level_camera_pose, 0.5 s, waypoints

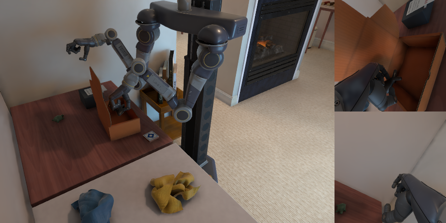R -499 476 1213, -53 76 -38, -68 -65 -34, 30, tips 16 16 107, 16 78 108, 6 44 75, -10 41 66, -22 39 60. L -221 632 924, 8 95 -29, 100 -9 -1, 10, tips 18 -28 107, 18 -63 108, 6 -45 66, -10 -42 59, -22 -40 53. Base. Camera 748, 0 56 83, 100 0 0
R375619553447576462432435466030t500500500i500500500m500500500r500500500l500500500 L445658481508595471600491499010t500500500i500500500m500500500r500500500l500500500 B500500500

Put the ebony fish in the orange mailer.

Rr500500501l501500501 L445672481507595471600492499007t500498499i500504498
